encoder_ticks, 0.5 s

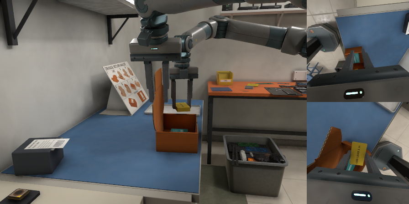R joints 105 22 -110 93 -76 75 -40, 632 -81 116, 0 0 -100, -96 -29 0, 54. L joints 114 45 -111 84 -59 77 -54, 673 269 227, 1 -31 -95, 100 3 0, 29. Torso joints 646. Base. Camera 562 947 374, 18 -96 -23, -98 -18 -2
3246,2294,792,3102,1180,2904,1594,54,3342,2556,782,3001,1381,2924,1430,29,646,0,0,2048

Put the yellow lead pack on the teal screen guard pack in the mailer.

3235,2142,797,2991,1213,2893,1801,51,3342,2555,782,3002,1381,2923,1432,29,646,0,0,2048
